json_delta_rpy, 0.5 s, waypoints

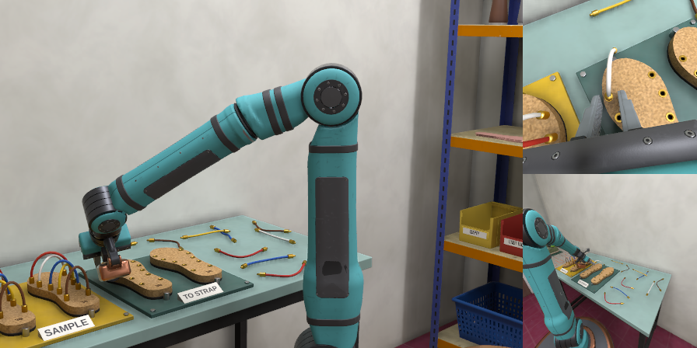R 531 290 54, 59 -26 -76, -26 -96 13, 24. Camera -980 1003 627, 77 -61 -21, -62 -79 1

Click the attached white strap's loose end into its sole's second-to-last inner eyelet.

{"arm": {"position": {"x": 7.0, "y": -3.0, "z": 43.4}, "rotation": {"roll": 4.9, "pitch": 11.0, "yaw": -19.6}}}
